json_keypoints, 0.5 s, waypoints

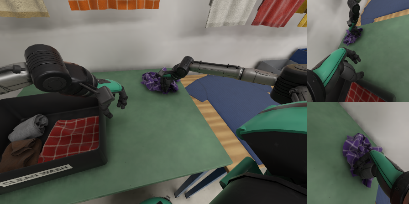R 548 -409 878, -1 0 -100, 99 -11 -1, 0, tips 14 37 126, 23 52 126, 7 50 127, -10 43 56, -22 42 51. L 411 -94 1004, 1 0 -100, -49 87 0, 36, tips 15 -22 124, 24 -72 126, 6 -72 125, -10 -40 66, -21 -39 59. Base. Head -31 39. Camera 122 -45 1313, 59 -41 -70, -52 -85 6
{"right": {"points": [548.8, -409.1, 998.3, 538.1, -408.1, 878.4, 557.9, -410.3, 878.3], "thumb": [14.5, 36.8, 125.5], "index": [23.3, 51.7, 125.6], "middle": [6.8, 49.7, 126.6], "ring": [-10.1, 43.2, 55.9], "little": [-21.9, 41.8, 51.1]}, "left": {"points": [409.5, -94.8, 1123.9, 396.8, -70.3, 1003.8, 424.4, -118.6, 1003.9], "thumb": [14.9, -21.5, 124.3], "index": [23.8, -72.2, 125.7], "middle": [6.3, -72.0, 125.2], "ring": [-9.8, -40.5, 66.0], "little": [-21.0, -39.1, 59.5]}, "base": [0.0, 0.0, 0.000], "head": [-0.549, 0.679]}

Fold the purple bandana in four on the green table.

{"right": {"points": [537.4, -406.0, 1028.6, 526.7, -405.0, 908.7, 546.5, -407.2, 908.5], "thumb": [15.5, 49.9, 121.1], "index": [22.1, 46.7, 123.8], "middle": [5.8, 42.5, 122.9], "ring": [-10.2, 43.4, 55.7], "little": [-21.3, 40.9, 51.4]}, "left": {"points": [409.1, -94.6, 1124.1, 396.6, -70.2, 1004.1, 424.0, -118.3, 1004.2], "thumb": [15.0, -21.4, 124.3], "index": [23.8, -71.8, 125.7], "middle": [6.2, -72.0, 125.1], "ring": [-9.8, -40.6, 65.8], "little": [-21.6, -38.8, 59.6]}}
